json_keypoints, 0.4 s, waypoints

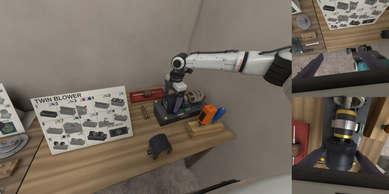R 524 -274 136, 0 0 -100, -100 -7 0, 114. L 330 320 387, 0 0 -100, 0 -100 0, 128. Base. Camera 151 -21 563, 72 -19 -67, -25 -97 0
{"right": {"points": [524.3, -273.4, 256.2, 591.3, -268.7, 136.1, 457.2, -278.7, 136.2]}, "left": {"points": [329.7, 320.5, 507.5, 329.9, 246.4, 387.5, 329.7, 394.4, 387.4]}, "base": [0.0, 0.0, 0.000]}

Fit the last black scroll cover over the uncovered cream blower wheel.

{"right": {"points": [511.3, -265.4, 373.5, 578.2, -253.9, 253.8, 445.7, -276.6, 253.1]}, "base": [-0.1, 0.0, 0.000]}
